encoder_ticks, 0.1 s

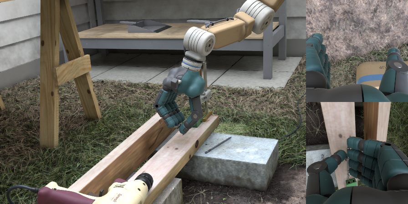R joints 47 32 68 13 -77 79, 708 -468 202, 23 -27 -93, 23 -92 33, 6, tips 0 -42 182, 43 -11 167, 14 -11 167, -14 -11 167, -43 -11 167. L joints 21 10 119 9 -112 101, 454 242 234, 0 0 -100, 0 -100 0, 156, tips 0 97 180, 43 -93 183, 14 -93 183, -14 -93 183, -43 -93 183. Torso joints 25. Camera 1708 394 694, -69 -65 -31, -67 74 -8
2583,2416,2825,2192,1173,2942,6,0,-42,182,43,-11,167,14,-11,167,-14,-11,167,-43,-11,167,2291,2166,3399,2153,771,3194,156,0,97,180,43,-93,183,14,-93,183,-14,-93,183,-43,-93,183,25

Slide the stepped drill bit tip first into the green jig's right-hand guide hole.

2585,2417,2816,2197,1168,2930,0,0,-29,179,43,-15,164,14,-16,164,-14,-15,164,-43,-16,164,2291,2166,3399,2153,771,3194,156,0,97,180,43,-93,183,14,-93,183,-14,-93,183,-43,-93,183,25
